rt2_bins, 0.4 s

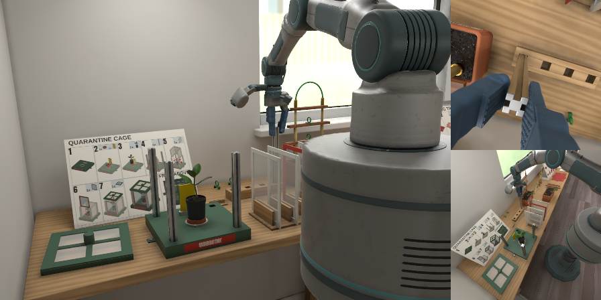R 759 145 238, 0 0 -100, -43 90 0, 19. Base. Camera -646 294 477, 98 3 -21, 2 -100 -3

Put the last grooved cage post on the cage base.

0 125 130 171 128 128 128 254 128 128 128
